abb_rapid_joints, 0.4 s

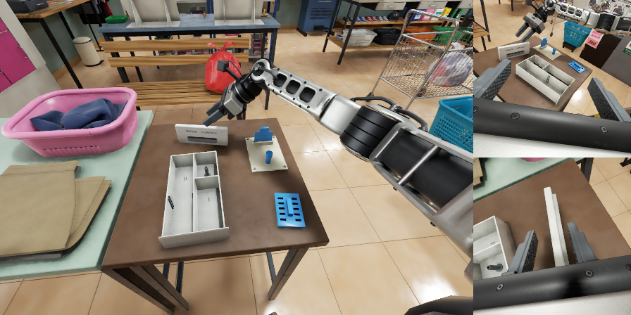R joints 70 20 -63 49 -77 60 -57, 645 -64 908, 25 71 -65, 94 -34 0, 44. L joints -2 38 43 131 -65 87 -32, 322 254 1082, 43 -87 -24, -89 -45 0, 110. Torso joints 380. Base. Head -14 45. Camera 119 -20 1255, 69 -17 -71, -24 -97 0
T_ROB_R: MoveAbsJ [70.1,20.5,-62.9,48.8,-77.5,60.5,-57.0], vmax, fine, tool0;
T_ROB_R: g_MoveTo 43.8;
T_ROB_L: MoveAbsJ [-2.5,37.7,43.4,130.8,-64.7,87.3,-32.0], vmax, fine, tool0;
T_ROB_L: g_MoveTo 110.0;
Set_torso [380.0];
Set_base [0.0,0.0,0.0];
Set_head [-13.9,45.1];

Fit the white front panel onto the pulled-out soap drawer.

T_ROB_R: MoveAbsJ [69.4,13.5,-62.8,38.8,-77.2,58.7,-62.4], vmax, fine, tool0;
